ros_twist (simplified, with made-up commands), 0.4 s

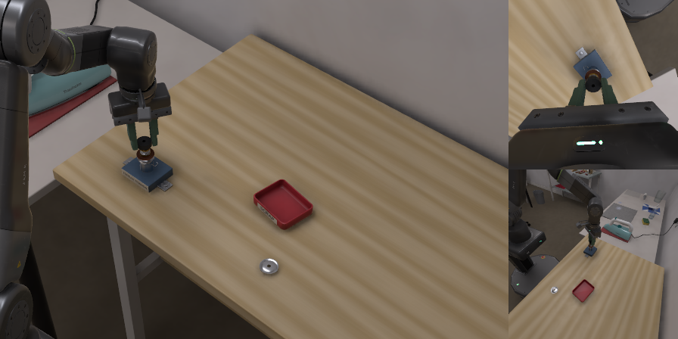R 572 107 96, 0 0 -100, -78 62 0, 29. Camera -334 -731 1254, 59 38 -71, 55 -84 1

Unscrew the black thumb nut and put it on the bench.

twist: {linear: {x: 0.000, y: 0.000, z: 0.000}, angular: {x: 0.00, y: 0.00, z: 2.24}}
gripper: {position: 0.000}
